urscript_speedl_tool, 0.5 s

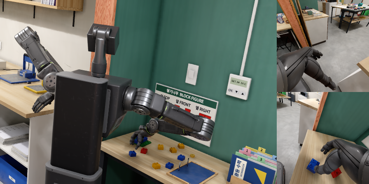R 69 735 1678, -29 95 -11, -42 -2 91, 46, tips 13 10 104, 19 69 105, 5 68 105, -8 34 55, -18 33 50. L -463 594 1744, -26 82 52, 71 -21 67, 81, tips 13 10 103, 18 -89 104, 3 -89 105, -11 -90 102, -24 -88 86. Base. Camera 790, 3 25 97, 99 -12 0

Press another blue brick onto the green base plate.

speedl(in_tool([0.001, -0.008, 0.015, 0.00, 0.05, 0.04]), a=5) # right
rq_move(107) # right
set_thumb([0.000, 0.000, 0.000]) # right
set_index([0.000, 0.000, 0.000]) # right
set_middle([0.000, 0.000, 0.000]) # right
set_ring([0.000, 0.000, 0.000]) # right
set_little([0.000, 0.000, 0.000]) # right
speedl(in_tool([0.000, 0.000, -0.001, 0.00, 0.00, 0.00]), a=5) # left
rq_move(0) # left
set_thumb([0.000, 0.000, 0.000]) # left
set_index([0.000, 0.000, 0.000]) # left
set_middle([0.000, 0.000, 0.000]) # left
set_ring([0.000, 0.000, 0.000]) # left
set_little([0.000, 0.000, 0.000]) # left
set_base([0.000, 0.000, 0.000])
